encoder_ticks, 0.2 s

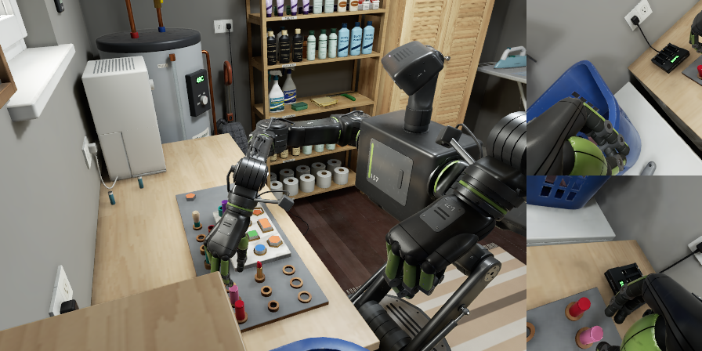R joints 99 2 -87 61 77 -65 32, 624 99 101, -2 -1 -100, 86 51 -2, 29, tips 15 25 125, 23 70 125, 6 69 126, -10 40 66, -22 39 60. L joints 132 69 -87 85 96 -95 7, 478 421 305, 1 1 -100, -98 19 0, 0, tips 15 -41 123, 24 -49 125, 6 -50 125, -10 -41 61, -22 -40 55. Torso joints 339. Camera 786 659 674, -34 -80 -49, -91 41 -3
3177,2071,1060,2744,2926,1304,2409,29,15,25,125,23,70,125,6,69,126,-10,40,66,-22,39,60,3545,2834,1060,3011,3144,970,2125,0,15,-41,123,24,-49,125,6,-50,125,-10,-41,61,-22,-40,55,339

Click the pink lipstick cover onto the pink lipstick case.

3161,2078,1047,2756,2908,1327,2427,30,15,24,125,24,69,126,6,69,126,-10,40,66,-21,39,59,3545,2834,1060,3009,3145,969,2124,0,16,-44,123,23,-49,124,6,-49,124,-10,-41,61,-21,-40,55,338
